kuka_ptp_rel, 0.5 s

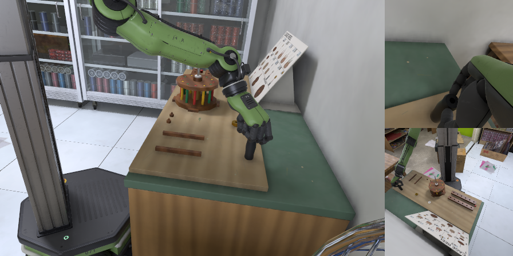R joints 8 35 60 -53 81, 443 -555 813, 13 3 -99, 19 -98 0, 13, tips 17 26 106, 18 64 107, 6 43 71, -10 40 63. Torso joints 840. Base. Camera 8 -1016 1169, 42 77 -48, 90 -44 7

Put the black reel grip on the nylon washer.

PTP_REL {A1 -0.72, A2 0.55, A3 2.22, A4 -1.87, A5 1.40}
GRIP(0.0)
SET_thumb({thumb_x 0.2, thumb_y 1.7, thumb_z -0.1})
SET_index({index_x 0.4, index_y -2.4, index_z 0.2})
SET_middle({middle_x 0.0, middle_y 0.1, middle_z -5.3})
SET_ring({ring_x 0.0, ring_y 0.6, ring_z -4.5})
